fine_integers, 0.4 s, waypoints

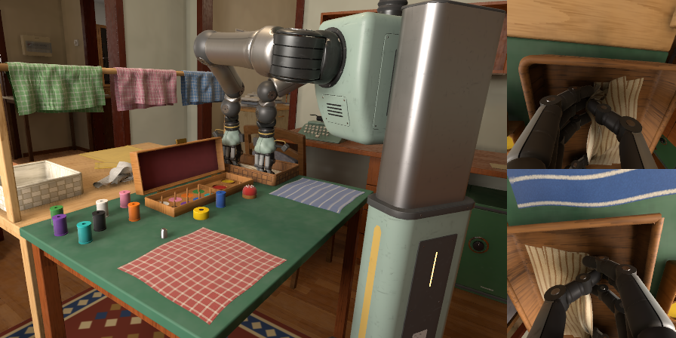R 512 75 27, 7 -11 -99, -53 84 -13, 0, tips 0 4 139, 23 -4 142, 0 16 149, -23 -4 143. L 653 157 32, 7 -13 -99, 53 -84 14, 0, tips 0 3 142, 23 -6 145, 0 -14 148, -23 -4 145. Base. Camera -609 633 389, 88 -39 -27, -40 -92 4
51237,7516,2697,-8666,29740,-1972,0,0,427,13854,2303,-350,14206,0,1617,14904,-2303,-353,14254,65288,15735,3158,28828,8337,484,0,0,307,14234,2303,-578,14493,0,-1393,14764,-2303,-418,14473,0,0,0

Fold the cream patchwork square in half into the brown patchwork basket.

51521,6962,2458,-8707,29849,-1693,807,0,-1866,14609,2303,1132,14618,0,869,14534,-2303,1147,14631,65667,15141,3196,29034,8403,330,1017,0,1575,14508,2303,-1316,14641,0,-1368,14687,-2303,-1273,14648,-28,5,1
